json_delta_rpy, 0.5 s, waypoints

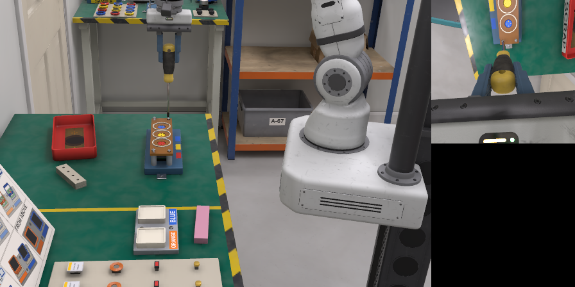R 499 -113 233, 1 0 -100, 96 27 1, 31. Base. Camera 135 1241 691, 15 -88 -45, -98 -19 4

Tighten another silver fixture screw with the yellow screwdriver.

{"arm": {"position": {"x": 2.4, "y": 1.8, "z": -0.5}, "rotation": {"roll": -0.3, "pitch": 0.2, "yaw": 65.7}, "grip": 0.00}}
